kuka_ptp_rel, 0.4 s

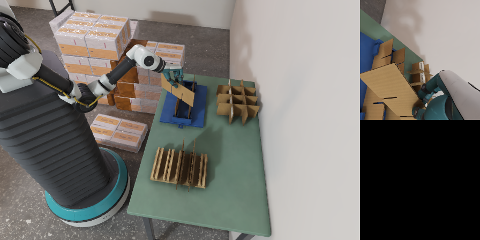R joints 21 -3 98 -15 -71 -24, 563 -270 202, 18 -42 -89, 97 24 8, 0, tips 15 38 124, 23 51 125, 7 51 125, -10 43 56, -22 42 51. Torso joints 453. Base. Camera 67 -929 917, 40 51 -76, 81 -58 4

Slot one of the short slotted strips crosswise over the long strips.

PTP_REL {A1 8.66, A2 0.05, A3 -11.09, A4 12.23, A5 3.24, A6 -14.09}
GRIP(0.4)
